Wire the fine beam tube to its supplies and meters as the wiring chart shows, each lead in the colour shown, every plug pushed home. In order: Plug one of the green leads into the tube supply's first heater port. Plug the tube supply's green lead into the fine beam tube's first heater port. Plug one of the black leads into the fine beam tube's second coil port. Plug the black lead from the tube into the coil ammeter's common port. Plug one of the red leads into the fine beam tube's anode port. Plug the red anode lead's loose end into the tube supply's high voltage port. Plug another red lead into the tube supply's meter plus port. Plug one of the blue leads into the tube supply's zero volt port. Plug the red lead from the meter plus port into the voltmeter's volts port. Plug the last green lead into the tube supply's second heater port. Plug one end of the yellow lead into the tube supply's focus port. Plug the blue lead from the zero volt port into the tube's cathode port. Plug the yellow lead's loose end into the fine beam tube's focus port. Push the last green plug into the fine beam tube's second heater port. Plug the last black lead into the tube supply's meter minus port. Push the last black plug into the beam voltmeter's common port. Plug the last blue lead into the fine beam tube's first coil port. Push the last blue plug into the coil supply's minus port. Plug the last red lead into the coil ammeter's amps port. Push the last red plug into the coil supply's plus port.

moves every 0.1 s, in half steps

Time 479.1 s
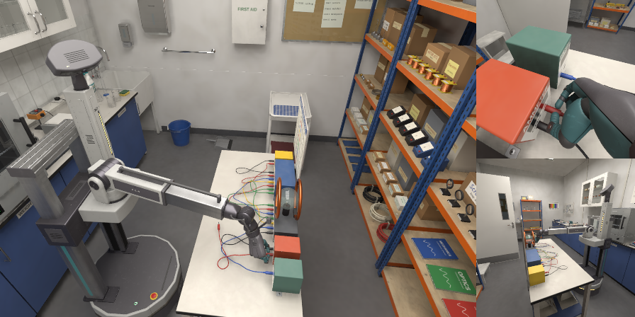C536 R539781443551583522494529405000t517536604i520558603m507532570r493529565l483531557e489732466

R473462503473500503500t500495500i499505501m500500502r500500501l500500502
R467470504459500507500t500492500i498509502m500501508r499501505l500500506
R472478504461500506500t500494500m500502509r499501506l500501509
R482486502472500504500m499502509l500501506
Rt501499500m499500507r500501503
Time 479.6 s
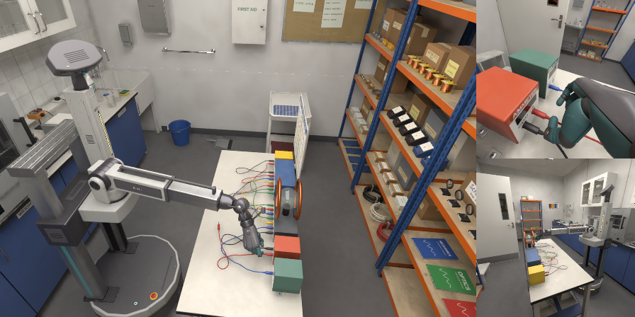C536 R532775443547588499494502400008t517528604i518567604m507534579r492530571l482531564e483730478

R498500501i500501501m500501506r500501503l500500505
Rm500501504r500501503
Rr499501503l500500504
R500502500498498501500m500501502r499501503l501501502
R488502508498486501500m500501502l501501502
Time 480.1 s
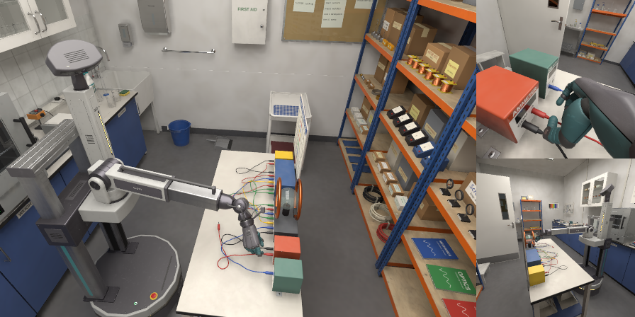C536 R531775443547588498496500400009t518528604i518568605m507535585r491532576l482531568e482731478

R475500516500474500500r500500502l501501502
R460500526501458502500m500501501l500501502
R446500535499444503500
R441500538499438503500
R439500539499438503500
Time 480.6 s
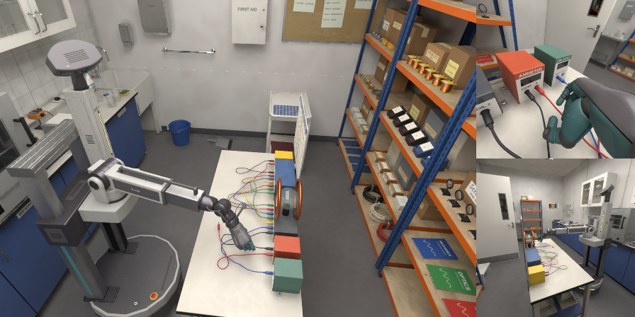C536 R518775453541589518541500409009t518528604i518568606m507536587r491532578l481532570e462730476

R441500538499436503500
R441500538501436502500
R441500538501436502500
R442500539498436501500
R443500541498436501500
